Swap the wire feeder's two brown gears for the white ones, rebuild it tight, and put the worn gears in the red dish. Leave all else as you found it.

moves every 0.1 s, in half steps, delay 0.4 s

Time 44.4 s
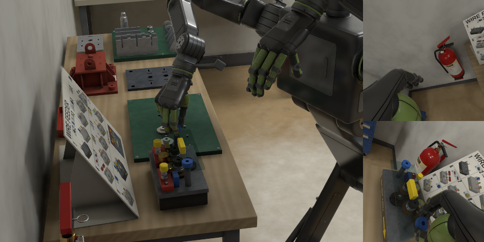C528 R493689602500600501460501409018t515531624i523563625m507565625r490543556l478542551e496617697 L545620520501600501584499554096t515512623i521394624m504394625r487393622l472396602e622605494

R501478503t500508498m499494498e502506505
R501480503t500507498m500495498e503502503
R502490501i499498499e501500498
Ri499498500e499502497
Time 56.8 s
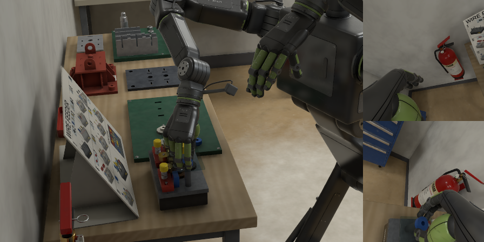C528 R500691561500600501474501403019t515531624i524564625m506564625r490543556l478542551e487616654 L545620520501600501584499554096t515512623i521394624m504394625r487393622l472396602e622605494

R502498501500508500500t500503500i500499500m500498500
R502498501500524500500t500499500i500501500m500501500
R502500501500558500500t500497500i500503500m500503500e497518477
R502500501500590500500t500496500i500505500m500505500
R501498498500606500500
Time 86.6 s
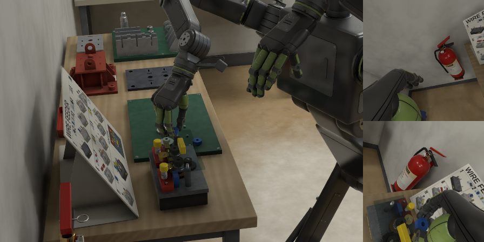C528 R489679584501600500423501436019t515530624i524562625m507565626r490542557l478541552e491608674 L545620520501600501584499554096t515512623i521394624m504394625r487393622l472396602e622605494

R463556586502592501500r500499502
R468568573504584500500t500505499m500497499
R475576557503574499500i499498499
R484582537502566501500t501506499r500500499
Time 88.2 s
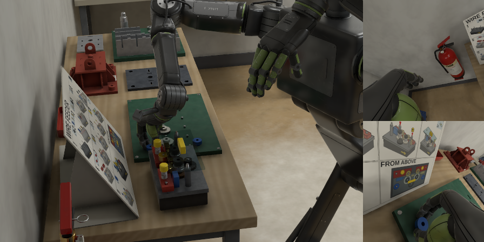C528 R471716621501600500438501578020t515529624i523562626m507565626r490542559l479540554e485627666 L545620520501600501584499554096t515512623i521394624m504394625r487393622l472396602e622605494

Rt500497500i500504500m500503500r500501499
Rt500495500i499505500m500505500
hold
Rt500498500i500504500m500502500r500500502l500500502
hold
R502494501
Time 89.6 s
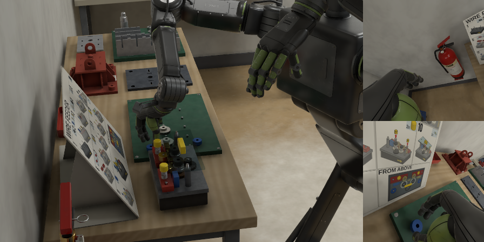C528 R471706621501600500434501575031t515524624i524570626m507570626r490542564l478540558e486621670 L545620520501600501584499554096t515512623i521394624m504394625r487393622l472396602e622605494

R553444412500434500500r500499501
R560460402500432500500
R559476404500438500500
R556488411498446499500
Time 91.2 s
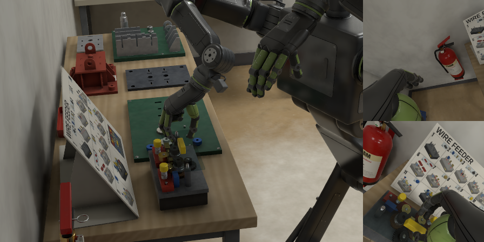C528 R496684581501600500402501481031t515524624i524570626m507570626r490540566l479539560e490607651 L545620520501600501584499554096t515512623i521394624m504394625r487393622l472396602e622605494

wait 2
R500500504
R502508505499498502500
R504518506
R504522506
R503522503
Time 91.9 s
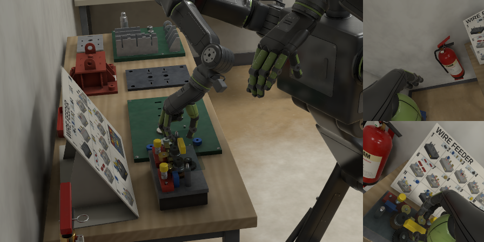C528 R495684581501600500402501481031t515524624i524570626m507570626r490540566l479539560e490607651 L545620520501600501584499554096t515512623i521394624m504394625r487393622l472396602e622605494

R501520503
R499516502
R501510503
hold
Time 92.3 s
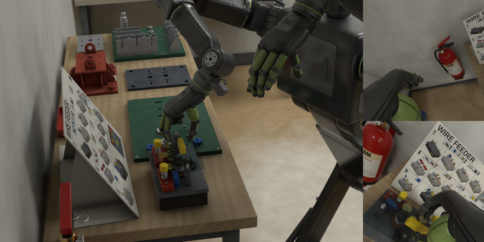C528 R496688581501600500402501480031t515524624i524570626m507570626r490540566l479539560e490609650 L545620520501600501584499554096t515512623i521394624m504394625r487393622l472396602e622605494

hold
hold
Rt500512500i500488500m499487500
Rt500504499i500498499m499497499
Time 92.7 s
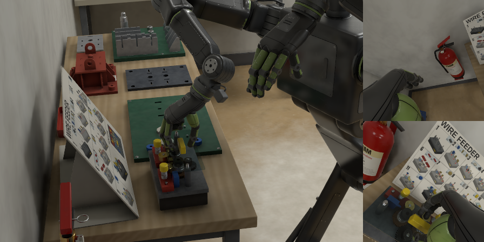C528 R496691581501600500402501481031t515524624i524570626m507570626r490540566l479539560e489611650 L545620520501600501584499554096t515512623i521394624m504394625r487393622l472396602e622605494

Rt500509498i500495499m500495498r500500498l500501498
Rt500504500i500494500m500495500r500500501l500501500
Rt500502501i500497501m500496501
Rt500501501i500495500m500496500l500500501
Rt500502499i500498499m500499499
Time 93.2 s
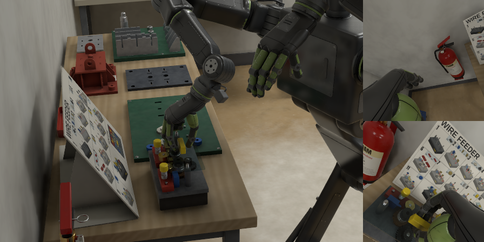C528 R496691581501600500402501480019t515530624i524564625m506564625r490540566l479539560e489611650 L545620520501600501584499554096t515512623i521394624m504394625r487393622l472396602e622605494

Rt501507497i499495498m500496498r500500498l500500498
Rt501513495i499494497m500494497r500500497
Ri499494498l501500497
R501488503i499494498r500500497
R502474501r500500497l501501498
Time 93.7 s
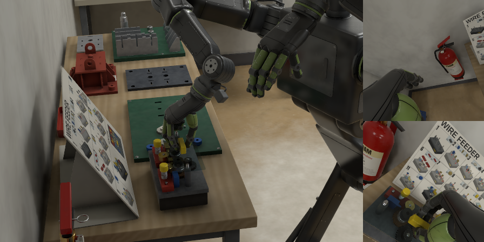C528 R496691581501600500402501480012t515533624i524560626m506560625r490540566l479540560e489611650 L545620520501600501584499554096t515512623i521394624m504394625r487393622l472396602e622605494

R501462503t501511497i499493498l500500498
R498458504500502500500r500500497l500500498
R490462513502506501500
R475474526500512500500r500500497l500501498
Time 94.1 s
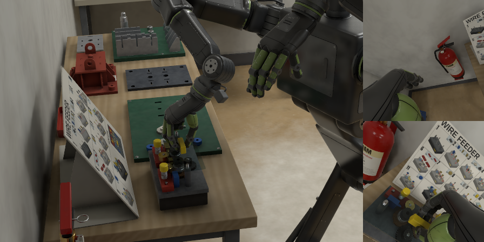C528 R496690581501600500402501480010t515535623i524559625m507559625r491540563l479540557e489610650 L545620520501600501584499554096t515512623i521394624m504394625r487393622l472396602e622605494

R459484543500518500500
R447490558500526500500
R437492575500538500500t501512496r499501498l500501498
R431496590500548500500e502504562
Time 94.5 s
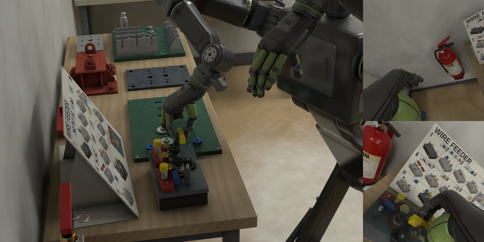C528 R494682583500600501401500483010t515534624i524559625m507559625r491540560l479540554e490606654 L545620520501600501584499554096t515512623i521394624m504394625r487393622l472396602e622605494

R430498601500554500500e504506565
R438498604500556500500r500502499e506512566
R447502608500554500500e508518567
R454504611502548501500e512520568
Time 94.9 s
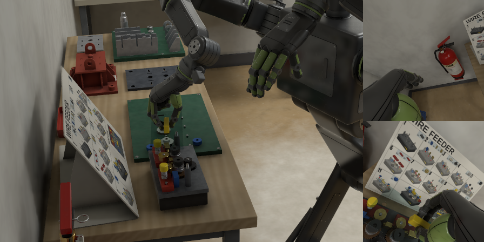C528 R482680596501600500400501506010t515534624i524559625m507559625r490540557l478541552e490608667 L545620520501600501584499554096t515512623i521394624m504394625r487393622l472396602e622605494

R463508615502538501500e519524578
R472510619500526500500e529528593
R484514622500514500500e538552608
R494520624e551572614
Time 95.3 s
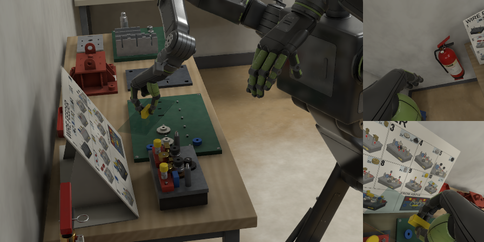C528 R468681618501600499411501545010t515534624i524559625m507559625r490542556l478542551e492611683 L545620520501600501584499554096t515512623i521394624m504394625r487393622l472396602e622605494

R505530624e567584612
R514538619e578590606
R520546609
R523552597
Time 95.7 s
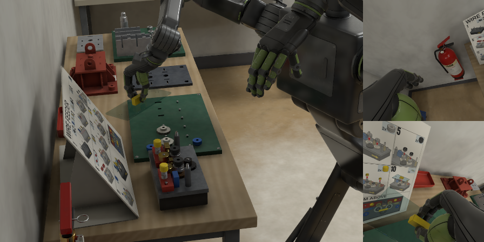C528 R463684643501600499419502559010t515534624i524559625m507559625r490542556l478542551e501622705 L545620520501600501584499554096t515512623i521394624m504394625r487393622l472396602e622605494

R525562578
R521568557
R515566535
R508562517e501492503
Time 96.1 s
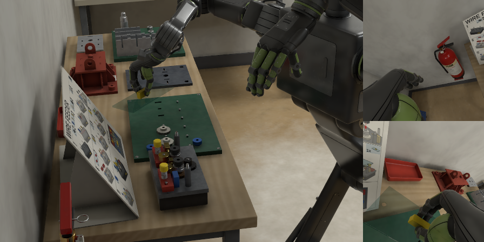C528 R465693667501600499419501559010t515534624i524559625m507559625r490542556l478542551e519639725 L545619520501600501584499554096t515512623i521394624m504394625r487393622l472396602e622605494

R504550506e487486494
R502534501
R503516499
R503504499
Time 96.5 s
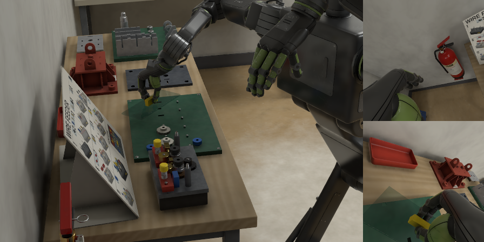C528 R469708679501600499419501559010t515534624i524559625m507559625r490542556l478542551e526642729 L545620520501600501584499554096t515512623i521394624m504394625r487393622l472396602e622605494

hold
hold
hold
Rt501506498i499497499m500497499
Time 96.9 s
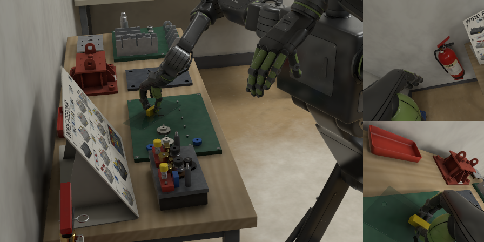C528 R469714679501600499419501559010t515534624i524558625m507559625r490542556l478542551e524640728 L545620520501600501584499554096t515512623i521394624m504394625r487393622l472396602e622605494

Rt501500500i500500501m500499500
Rt500498500i500502500m500502500
Rt500496500i500504500m500504500
R503500499t500491500i500510499m500510500r500499502l500499501
Rr500497503l500498504
Rt500495500i500506500r500499506l500499503
Rr500499504l501499505
R502486501r500500503l501499504
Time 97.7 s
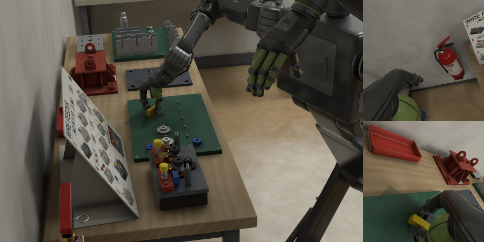C528 R469715679501600499419501559016t515531624i524562625m507562625r490542556l478542551e524640728 L545620520501600501584499554096t515512623i521394624m504394625r487393622l472396602e622605494

R502470501t500500501m499500500r500500502l501499504
R502452496500514500500r500500502l500500502
R500438491500538500500r500500502l500500502
R495436482500566500500r500500502l500500501
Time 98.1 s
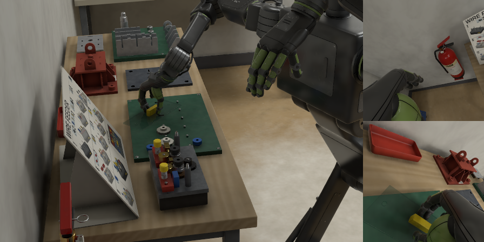C528 R469715679501600499419501559030t515525624i524570625m507570625r490540562l479540556e524640728 L545620520501600501584499554096t515512623i521394624m504394625r487393622l472396602e622605494

R489446471500588500500r500500502
R484456461503600499500
R483464458503604499500
R486470457500606500500
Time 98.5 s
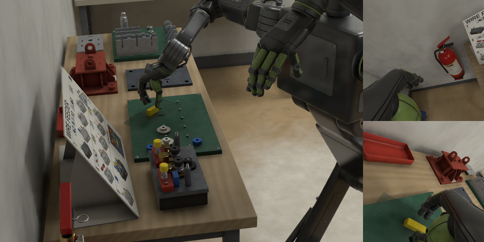C528 R468704678501600498432502573030t515524625i524570625m506570625r490540564l479539559e519639725 L545620520501600501584499554096t515512623i521394624m504394625r487393622l472396602e622605494

R490476457500606500500e444476423
R492478457500604500500e457474433
R491480459500604500500e465474439
R491484459500604500500e474480449
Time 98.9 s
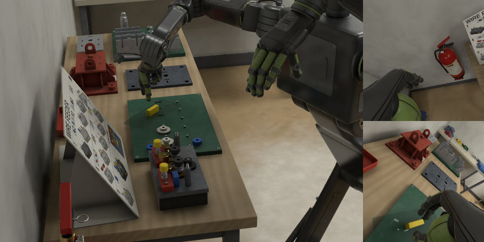C528 R465696671500600499498501600030t515525625i524570625m506570625r490540566l479539560e501633708 L545620520501600501584499554096t515512623i521394624m504394625r487393622l472396602e622605494

R491486459500604500500e483492464
R494486458497602501500
R497488457497602501500
R498490455498604499500
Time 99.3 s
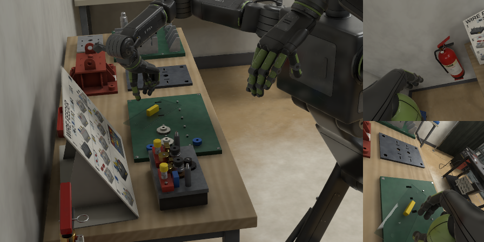C528 R463692662500600499569500572030t515525625i524570625m506570625r490540566l479539560e493628695 L545620520501600501584499554096t515512623i521394624m504394625r487393622l472396602e622605494

R499490456500604500500
R500490454499604502500
R504490451497602501500
R506490446497604501500
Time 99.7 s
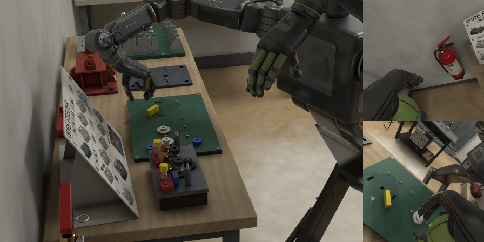C528 R461690652500600500600500504030t515525625i524570625m506570625r490540566l479539560e492629694 L545620520501600501584499554096t515512623i521394624m504394625r487393622l472396602e622605494

R509492439499604502500
R516490428499584502500
R524490414497548503500
R531490404497520503500e483482473
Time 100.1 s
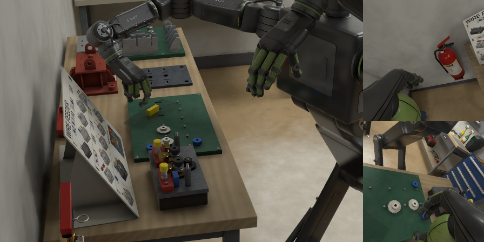C528 R461688642500600500575500433030t515525625i524570625m506570625r490540566l479539560e497631703 L545620520501600501584499554096t515512623i521394624m504394625r487393622l472396602e622605494

R540494402
R548494403
R558496407
R564498412
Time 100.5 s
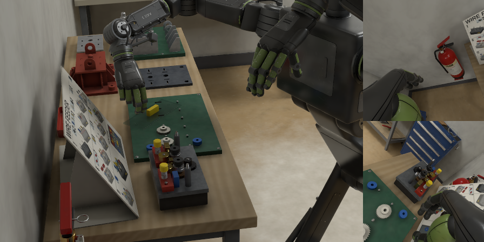C528 R464686626500600500533500406030t515525625i524570625m506570625r490540566l479539560e498629704 L545619520501600501584499554096t515512623i521394624m504394625r487393622l472396602e622605494

R571502415
R569506427
R561510439
R547514457
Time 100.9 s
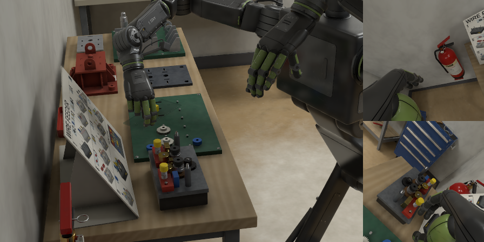C528 R475686605500600500532500405030t515525625i524570625m506570625r490540566l479539560e493626694 L545620520501600501584499554096t515512623i521394624m504394625r487393622l472396602e622605494

R533520475
R518518488e495496482
hold
hold
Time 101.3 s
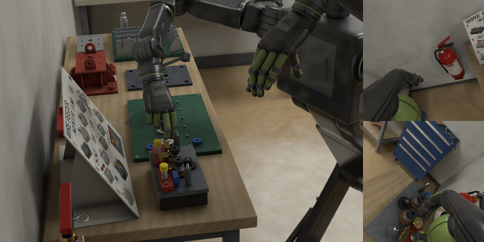C528 R488688590500600500532500405030t515525625i524570625m506570625r490540566l479539560e489623684 L545620520501600501584499554096t515512623i521394624m504394625r487393622l472396602e622605494

hold
hold
R501512503
R501524503
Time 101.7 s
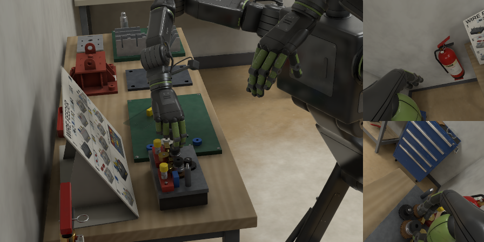C528 R491691588500600500532500405030t515525625i524570625m506570625r490540566l479539560e489623682 L545620520501600501584499554096t515512623i521394624m504394625r487393622l472396602e622605494

R502528501
R502524501
R502514501
R502502501
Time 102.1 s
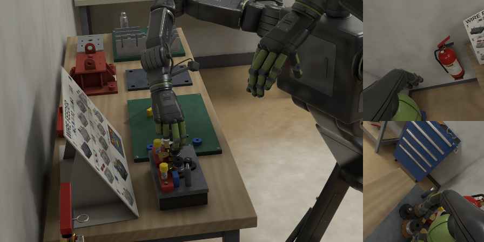C528 R491694588500600500532500405030t515525625i524570625m506570625r490540566l479539560e489624682 L545620520501600501584499554096t515512623i521394624m504394625r487393622l472396602e622605494

hold
hold
Rt500506500i500495500m500495500
hold
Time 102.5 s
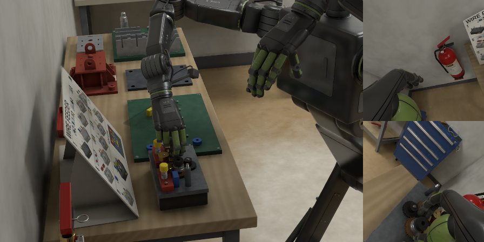C528 R491697588500600500532500405030t515525625i524570625m506570625r490540566l479539560e488625681 L545620520501600501584499554096t515512623i521394624m504394625r487393622l472396602e622605494

Rt500506500i500495500m500495500
Rt500504499i499499500m500499500
Rt501518494i498493498m500493497r500500498l500500498
Rt503529488i498487495m500487494r500500497
R502498501t503529488i498486495m500487494l501500497
R502498501500496500500i498486495m499486494r500500497
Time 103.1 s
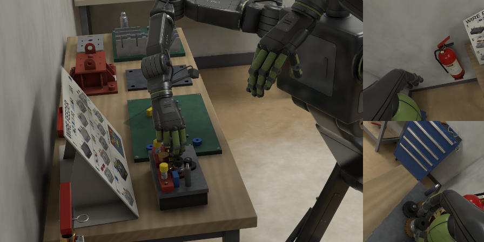C528 R491697588500600500532500405021t515529625i524565625m506565625r490540566l479539560e488625681 L545620520501600501584499554096t515512623i521394624m504394625r487393622l472396602e622605494

R503498499500490500500t502524490i498488496m499487495r500500497l501501497
R501498498500482500500t501518494i499491498m500490497
R500498500500470500500r500500497l500500498
R502498501500450500500t501521493i499490497l500500498
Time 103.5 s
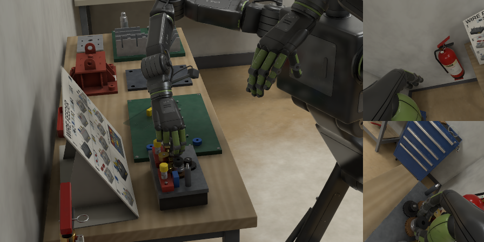C528 R491697588500600500533500406017t516532624i524564625m506565625r490540563l479539557e488626681 L545620520501600501584499554096t515512623i521394624m504394625r487393622l472396602e622605494

R501498503500430500500t500520493r500501497l500500498
R501498503502408501500t499518494i498491497m500492496l500501498
R501498503502392501500t499516495i498492498m500492497
R501498503500386500500t499515495i498493498m500492497r499501499l500501499
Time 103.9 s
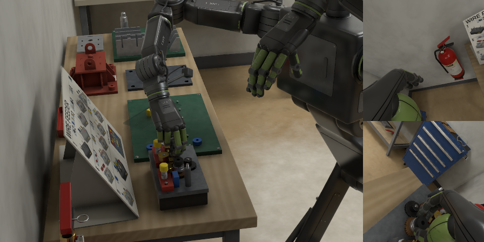C528 R491697588500600499554499416018t517531624i524564625m506564625r490540559l479540554e487629678 L545620520501600501584499554096t515512623i521394624m504394625r487393622l472396602e622605494

R499498502500384500500m500493497l500501499
R499498502502382501500r499501499
R502498501501380503500
R502498501501384503500e517484416
